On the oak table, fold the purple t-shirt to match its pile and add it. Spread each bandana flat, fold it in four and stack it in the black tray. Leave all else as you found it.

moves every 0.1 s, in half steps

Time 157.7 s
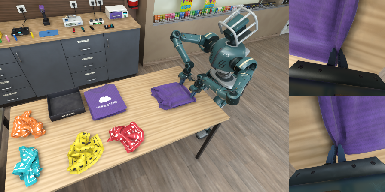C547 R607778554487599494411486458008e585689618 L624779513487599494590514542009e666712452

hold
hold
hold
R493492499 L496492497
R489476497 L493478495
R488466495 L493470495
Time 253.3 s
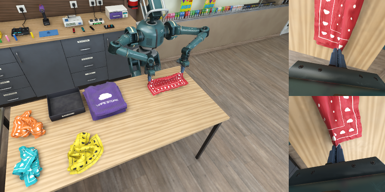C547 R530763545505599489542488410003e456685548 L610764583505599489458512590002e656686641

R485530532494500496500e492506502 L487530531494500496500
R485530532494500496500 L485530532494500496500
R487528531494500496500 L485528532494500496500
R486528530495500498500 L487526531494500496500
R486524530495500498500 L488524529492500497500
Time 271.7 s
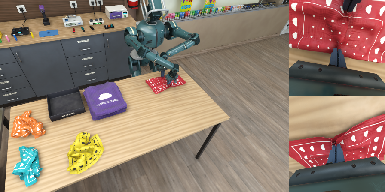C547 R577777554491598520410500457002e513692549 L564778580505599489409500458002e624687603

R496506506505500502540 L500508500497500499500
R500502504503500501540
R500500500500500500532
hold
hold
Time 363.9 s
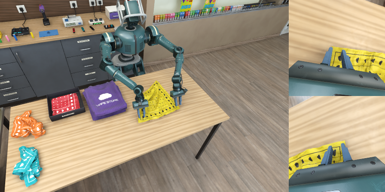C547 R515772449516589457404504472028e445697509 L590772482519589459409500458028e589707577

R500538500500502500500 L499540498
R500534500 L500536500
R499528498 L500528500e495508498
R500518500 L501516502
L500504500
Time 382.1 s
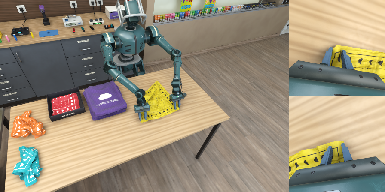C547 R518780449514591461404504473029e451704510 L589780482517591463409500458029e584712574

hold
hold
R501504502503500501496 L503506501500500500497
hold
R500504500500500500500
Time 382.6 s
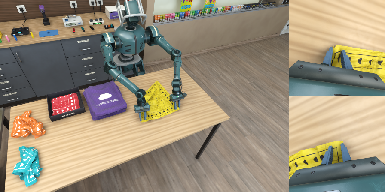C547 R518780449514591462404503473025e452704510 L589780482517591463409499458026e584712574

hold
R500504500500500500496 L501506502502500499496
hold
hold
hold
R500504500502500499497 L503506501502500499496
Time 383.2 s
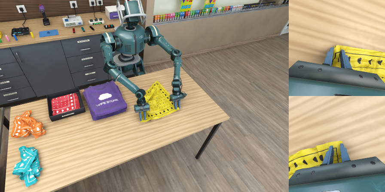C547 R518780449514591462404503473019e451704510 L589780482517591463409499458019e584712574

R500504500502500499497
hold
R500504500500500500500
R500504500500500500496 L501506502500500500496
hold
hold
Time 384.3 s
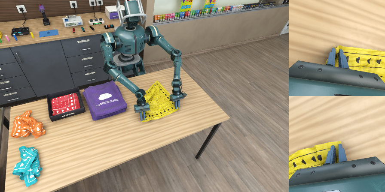C547 R518780449514591461404503473011e451704510 L589780482517591463409499458011e584712574

R500504500502500499497 L503506501502500499497
R500504500502500499506
hold
hold
R500504500500500500497 L501506502500498500497
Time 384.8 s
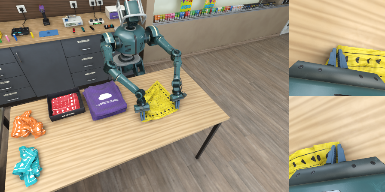C547 R518780449515591462404504473007e451704510 L589780482517591463409500458004e584712574

hold
L500506500500500500504
R499504498501500502507
hold
hold
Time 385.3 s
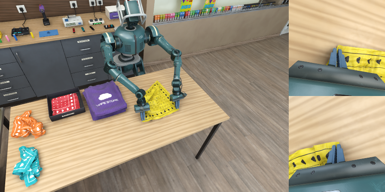C547 R518780449514591462404504473004e452704510 L589780482517591463410500457004e585712574

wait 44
R498504501500500500495 L500506500502500499495
hold
hold
hold
hold
hold
hold
hold
hold
hold
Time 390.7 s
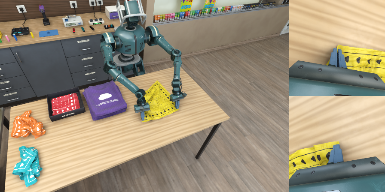C547 R518780449514591462404504473000e451704510 L589780482518591463410500457003e584712574

R499490498
R499480498500500500510
R502480499500498500500
R505490502501496502520
R510494502499496503500
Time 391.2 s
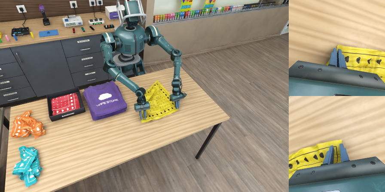C547 R518776449514591462404503471023e451702510 L589780482518591463410500457003e584712574

R513494503499496503518
R511492503499494503500
R510492502499494503514
R510494502499494503500
R508496503499496503500
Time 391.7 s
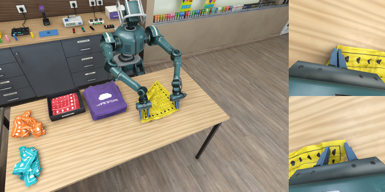C547 R521774450514591462406500466046e453701511 L589780482518591463410500457003e584712574

hold
hold
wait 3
R502504499
hold
hold
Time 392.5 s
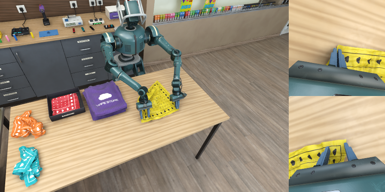C547 R522774450514591462406500466046e454701511 L589780482518591463410500457003e584712574

hold
R497506495500502500500
R495512491500506500500
R496520493
R498522496
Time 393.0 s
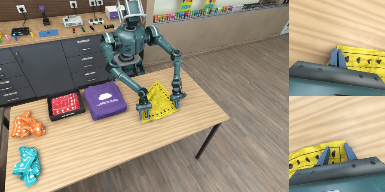C547 R521777449513591461405500469046e455703511 L589780482518591463410500457003e584712574

R500522500
R500520500
R502512499500500500497
R500504500500500500509
R500506500
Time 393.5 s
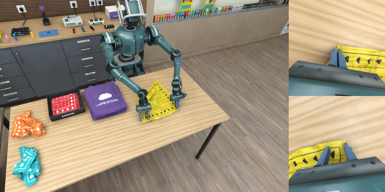C547 R521780449513591461405500469045e455705512 L589780482518591463410500457003e584712574

hold
hold
hold
R500506500501500502495
hold
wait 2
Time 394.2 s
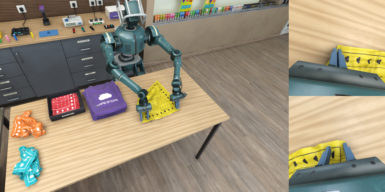C547 R521780449513591461405500469040e456705512 L589780482518591463410500457003e584712574

R497506499500500500497
hold
hold
hold
R500506500501500502496
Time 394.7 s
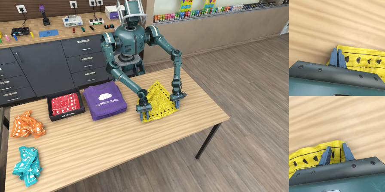C547 R521780449513591461405500469033e455705511 L589780482518591463410500457003e584712574

hold
hold
hold
R500506500500500500496
hold
hold
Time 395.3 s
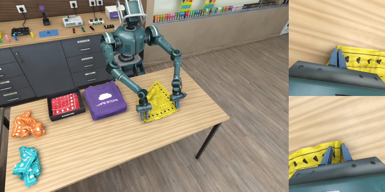C547 R521780449513591461405500469029e455705512 L589780482518591463410500457003e584712574

hold
R497506499501500502497
hold
hold
hold
R500506500501500502496
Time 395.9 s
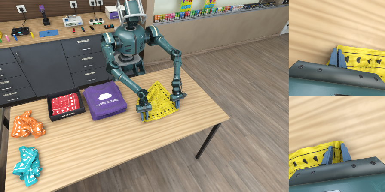C547 R521780449513591461405500469026e456705512 L589780482518591463410500457003e584712574

hold
hold
hold
R498506501500500500496
hold
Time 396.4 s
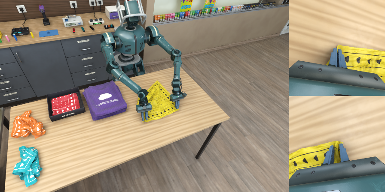C547 R521780449513591461405500468018e456705512 L589780482518591463410500457003e584712574

hold
hold
R499506498501502502496
hold
hold
hold
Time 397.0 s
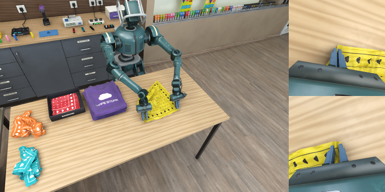C547 R521780449512591461405499469014e456705512 L589780482518591463410500457003e584712574

R498506501502500499496
hold
hold
hold
R500506500500500500497
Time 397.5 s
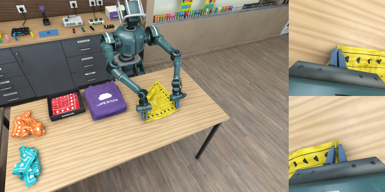C547 R521780449513591461405500469011e456705512 L589780482518591463410500457003e584712574

hold
R500504500501500502503
hold
R500506500500500500497
hold
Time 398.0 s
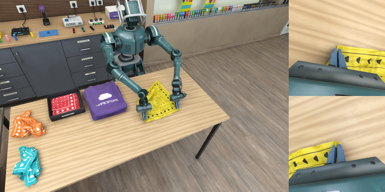C547 R521780449513591461405500469003e456705512 L589780482518591463410500457003e584712574

R497506499500500500504
hold
R497506499501500502495
hold
hold
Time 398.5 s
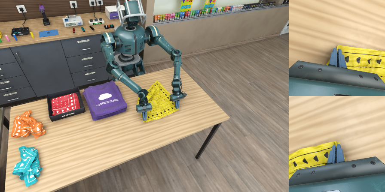C547 R521780449512591461405500469002e456705512 L589780482518591463410500457003e584712574

hold
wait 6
R493488504502496499500 L494488501
R488468506502490499500 L488470504
R486454507500488500500e465460489 L486454507e515468508
R486452512500488500500e468458494 L486450512e517464511
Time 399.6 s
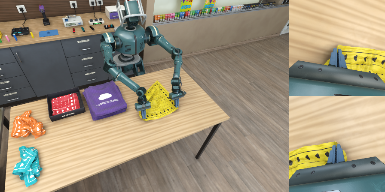C547 R519774450515591462407500463002e450700510 L587775482518591463410500457003e586708575

R489450514502488499500 L489450514e519470511
R489450519502492499500 L490450516e521470519
R489448522500496500500 L490448521
R488444524 L488444524
R488446529 L488446529
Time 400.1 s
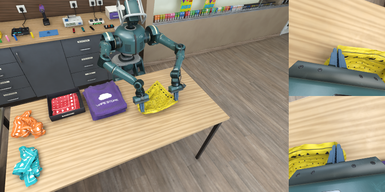C547 R516760456517591463409500458002e441689509 L584760488517591463410500457003e592700580

R486442530 L487442531
R484442535 L484440535
R483440538 L483440536e518460527
R483440540 L483440540
R479438542 L480438544
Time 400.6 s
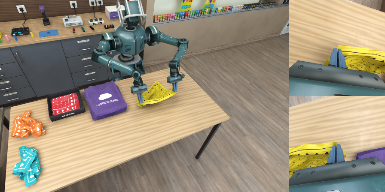C547 R511743465518591463409500458002e431680511 L580744497517591463410500457003e598690587

R480436544 L478436545500502500500
R479438547e467460515 L479438547
R477438548e468460516 L479438547
R477438548e469464518 L478438549
R478440549 L478438549
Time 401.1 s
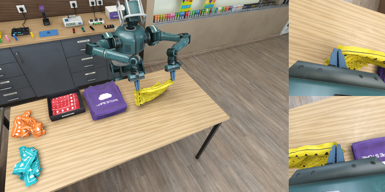C547 R505726478517591463409500458002e422669515 L574726510517591463409500458003e602682595

R478438549503500501500 L478438549
R478438549 L476438550
R476438549 L476438550503500501500
R476438550 L476438550
R476438550503500501500 L476440550e498464521
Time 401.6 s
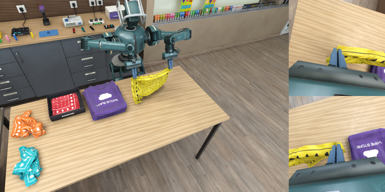C547 R498709491517591463409500458002e414662520 L567709524516592463409499458003e603674601

R477440552 L476442550502500499500
R477442552 L477442552
R477446552503500501500 L477446552503500501500
R477448552 L477448552
R476452550e482476525 L476452550503500501500
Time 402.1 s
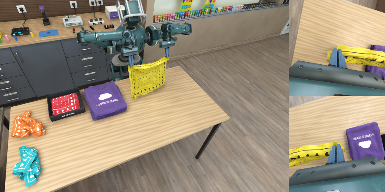C547 R492693506517592465409500458002e408656526 L561693538516592464409500458003e602666607

R476454550 L475454551
R476458550503500501500 L475458551
R476462550 L478464549503498501500e490466528
R477466548 L480468549e486460534
R477470548501500502500 L478470549503500501500e489468531
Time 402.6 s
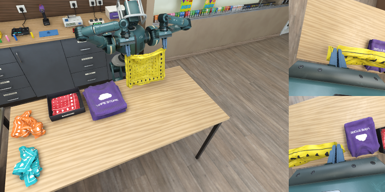C547 R485682520516593466409500458002e404651532 L554682552516593466410500457003e600658614

R477474548504500503500 L477474548e490472528
R479476547 L479476547504500500500e489472531
R480480544503498501500 L478480545e489476526
R480482544503500501500 L480482544503500501500e492484520
R481484541503500501500 L481484541e495488516
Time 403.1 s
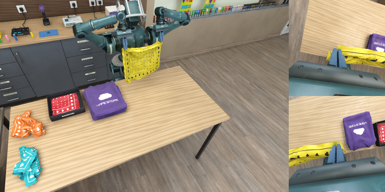C547 R479675532515594468409500458002e401648537 L548676565515593468410500457003e597651621

R483486536 L484486535503500501500e496490513
R490492521 L490492521
L496498506
R502500499501500502500
hold
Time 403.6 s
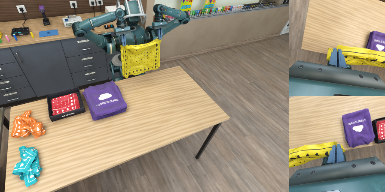C547 R477673537515594469409500458002e400647539 L546674570515594469410500457003e596650623

hold
hold
hold
hold
hold
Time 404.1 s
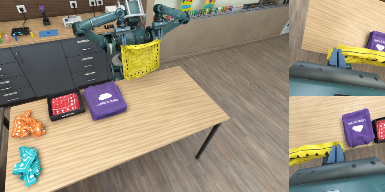C547 R477673537514594469409500458002e400647539 L546674570515594469410500457003e596650623

hold
hold
hold
hold
B500503500
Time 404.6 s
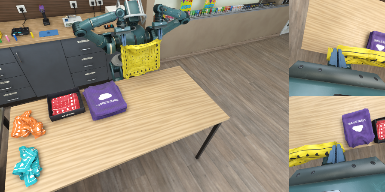C547 R477673537514594469409500458002e400647539 L546674570515594469410500457003e596650623

B499507500
B498512500
B498517500
B497522500
B496526500
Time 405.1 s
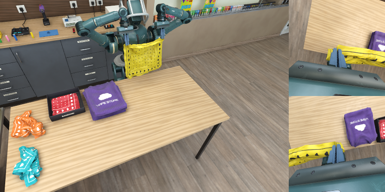C547 R483673541515594469409500458002e406647543 L552674574515594469410500457003e603650627

B496529500
B496531500
R500500500 B496533500
B495535500
B495537500
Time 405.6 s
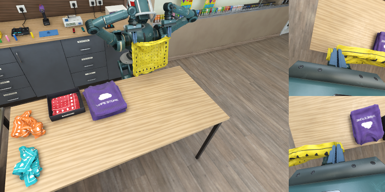C547 R498673551514594469409500458002e421647553 L567674583515594469410500457003e618650637

B495537500
B495536500
B495535500
B496533500
B496530500
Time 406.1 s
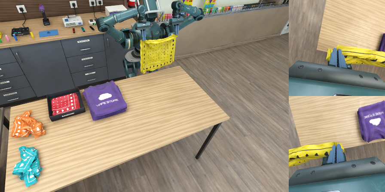C547 R515673562514594469409500458002e437647563 L583674594515594469410500457003e634650647

B496527500
B497524499
B498520499
B498516500
B498511501
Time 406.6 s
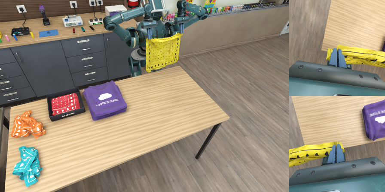C547 R525673569514594469409500458002e448647570 L594674601515594469409500458003e645650654

B499506500
hold
hold
hold
hold
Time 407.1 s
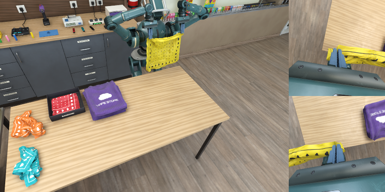C547 R526673569514594469409500458002e449647571 L595674601515594469409500458003e646650655

hold
hold
hold
hold
hold
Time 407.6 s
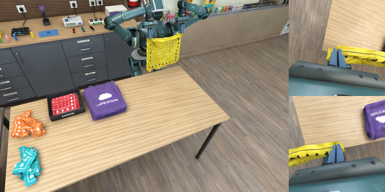C547 R526673569514594469409500458002e449647571 L595674602515594469409500458003e646650655

hold
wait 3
R500514500 L502514499
R502528499 L501528497
R503534496 L503534496
R502536495 L504534494
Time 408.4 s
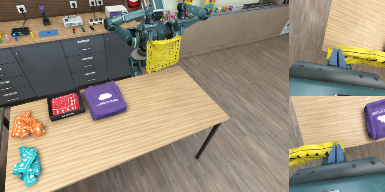C547 R527679569514594469409500458002e448649570 L595680601515594469410500457003e647652655

R503538492 L503536492
R504538491 L504538491
R507538487 L507540487
R508538485 L508540485
R508538480 L508538480
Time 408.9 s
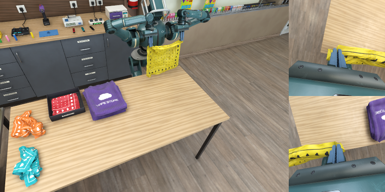C547 R528690566514594469409500458002e448652566 L597691598515594469410500457003e650656653

R510538477 L510536477
R513536473e503510489 L513534473
R516534469e505510488 L516534469e507514492
R516534465e508512485 L516534465e506514490
R517534462 L517532462e507516487
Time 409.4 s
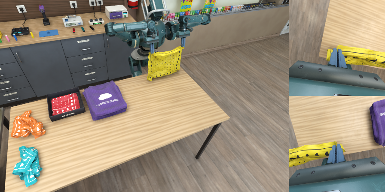C547 R532700557514594469409500458002e450656563 L601700589515594469410500457003e652661650

R518534461 L517534460e507518483
R520534460 L519534459e505516484
R517536460 L517536460
R518538461 L516538460
R518540461 L518538461
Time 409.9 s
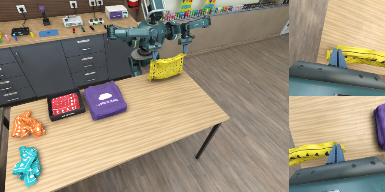C547 R537710546514594469409500458002e454660558 L606710578515594469410501457003e653665644

R518540461 L520540460499500503500
R517540460 L519540459
R519540459 L517540460
R519540459 L517540460
R519540459 L519540459
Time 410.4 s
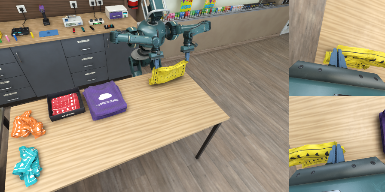C547 R543721535514594469409500458002e459665552 L611722567514594469410500457003e654672639

R519542459e520512487 L519540459
R519542459 L519540459
R519540459 L519542459e495514478
R519542459 L517542458
R517542460 L517542460497500499500
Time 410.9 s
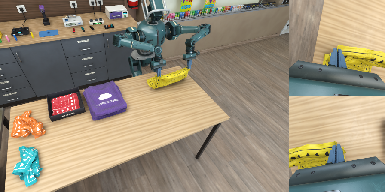C547 R548733524514594469409500458002e465669548 L617733555514594469410500457003e653677633

R517542460 L519542459
R519540459497500499500 L519540459
R519542459 L517540460
R518542461497498499500 L517540460497502499500
R517540462 L518542461
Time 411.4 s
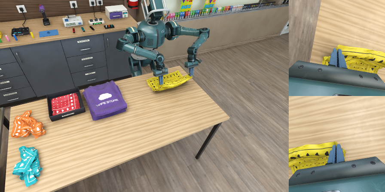C547 R553744513515593468410500457002e472676545 L622745544515594468409500458003e651683626

R518538461497500499500 L517540462497500499500
R518538461 L517538462e489518479
R517538462497500499500 L517538462497500499500e485514476
R515538463 L517538464
R517536464498500496500 L516538465497500499500
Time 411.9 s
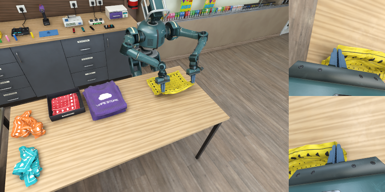C547 R558755502515593466409500458002e479683542 L627756534515593466409500458003e648689620

R517536464496500497500 L516536465
R517536467e529518496 L516534465497500499500
R515534468 L516532465
R515532468497500499500 L515532468497500499500
R513532469 L513532469
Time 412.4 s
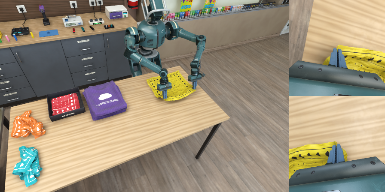C547 R562765493516592465409500458002e487689541 L631765525516592465409500458003e644695614

R514530470 L514532470497500499500
R515528472497498499500 L512530471
R513528473 L513530473498500496500
R511528474497500499500 L511528474
R511526474 L510526475497500499500
